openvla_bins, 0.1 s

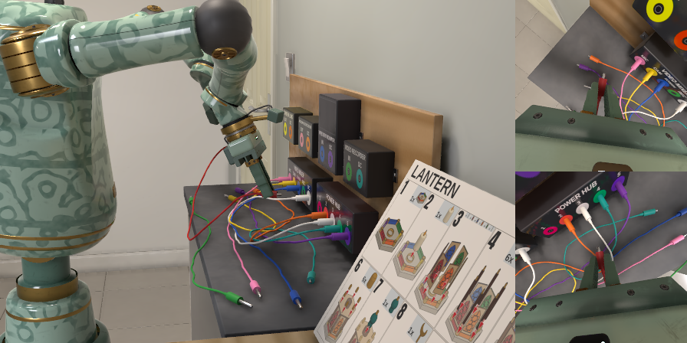R 20 38 1287, 41 90 13, -16 21 -96, 12. L -55 -78 1671, 32 83 46, 63 18 -76, 12. Base. Camera 442, 0 -98 -21

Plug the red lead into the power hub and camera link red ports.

133 132 143 128 117 124 1 137 122 122 128 146 132 0 128 128 128
